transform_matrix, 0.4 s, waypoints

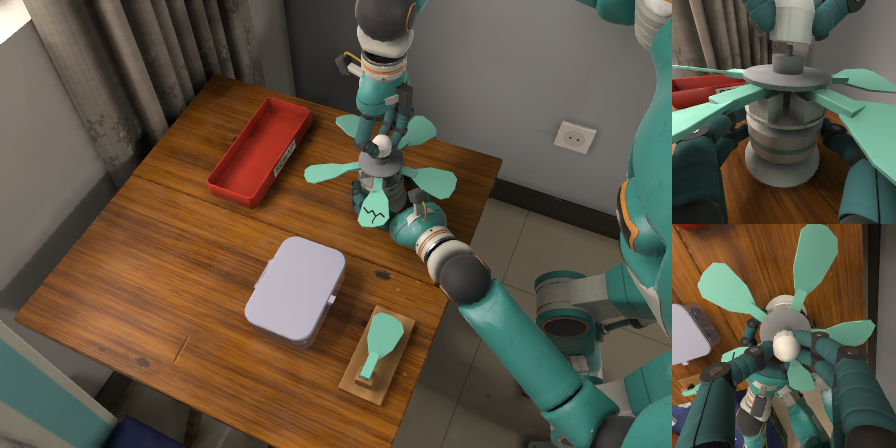R 477 -171 773, 0 1 -100, -57 -82 -1, 18, tips 0 -17 144, 12 18 146, -12 18 146. L 474 -169 678, 54 -83 -13, -84 -55 0, 69, tips 0 44 145, 12 -42 146, -12 -42 147. Base. Camera 460 447 1451, 9 -56 -82, -99 -9 -4
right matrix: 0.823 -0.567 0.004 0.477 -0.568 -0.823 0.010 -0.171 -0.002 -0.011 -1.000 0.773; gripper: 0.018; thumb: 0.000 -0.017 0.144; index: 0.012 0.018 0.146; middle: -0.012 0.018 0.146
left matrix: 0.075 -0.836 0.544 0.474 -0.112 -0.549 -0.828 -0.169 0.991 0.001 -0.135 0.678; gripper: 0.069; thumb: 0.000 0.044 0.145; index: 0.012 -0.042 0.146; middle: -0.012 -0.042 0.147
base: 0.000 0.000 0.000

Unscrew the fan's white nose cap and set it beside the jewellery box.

right matrix: 0.686 -0.728 0.006 0.481 -0.728 -0.686 0.009 -0.166 -0.002 -0.010 -1.000 0.788; gripper: 0.004; thumb: 0.000 -0.001 0.137; index: 0.012 0.004 0.141; middle: -0.012 0.004 0.141
left matrix: 0.079 -0.835 0.545 0.474 -0.114 -0.550 -0.827 -0.169 0.990 0.003 -0.139 0.679; gripper: 0.054; thumb: 0.000 0.005 0.135; index: 0.012 -0.010 0.140; middle: -0.012 -0.010 0.139
